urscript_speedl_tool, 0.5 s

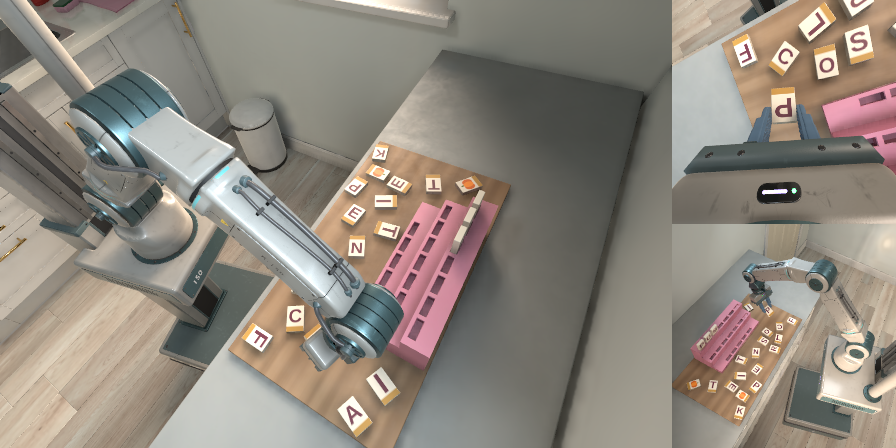R -89 620 171, -36 92 15, 71 16 68, 35. Base. Camera 718, -9 83 55, 99 11 0

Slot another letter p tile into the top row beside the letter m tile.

speedl(in_tool([-0.007, 0.213, -0.153, 0.04, -1.00, -0.13]), a=5)
rq_move(195)
set_base([0.000, 0.000, 0.000])
